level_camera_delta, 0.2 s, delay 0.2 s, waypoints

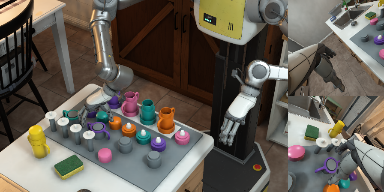R -225 1283 1426, 0 100 0, -99 0 -11, 95, tips 10 -5 134, 26 107 135, 7 107 135, -11 44 71. L 280 1183 1253, 0 100 0, 63 0 78, 104, tips 9 10 133, 25 -112 135, 7 -113 135, -11 -113 131. Base. Camera 1366, -2 63 78, 100 3 0

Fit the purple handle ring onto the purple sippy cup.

R501522500500500500473t503514500i500485500m500484500r500500499 L500500501500501499500 B500500500
